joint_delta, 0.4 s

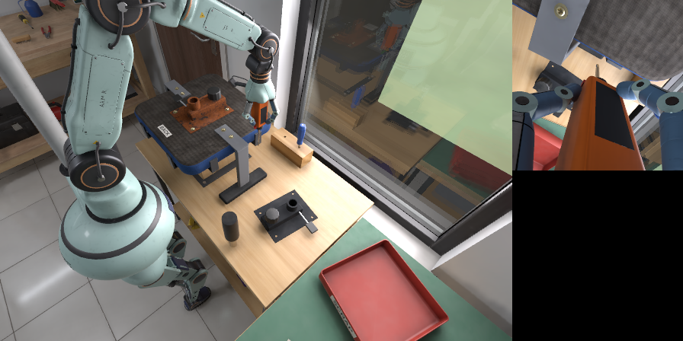R joints 9 18 101 0 57 -8, 469 -78 319, -2 -1 -100, 100 -2 -2, 41, tips 0 -27 145, 26 16 146, -25 15 146. Torso joints 316. Base. Camera 11 -586 916, 40 46 -79, 75 -66 0

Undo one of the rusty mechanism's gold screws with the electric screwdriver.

R457458423497619544485t500523489i465482480m534485479 B500500500
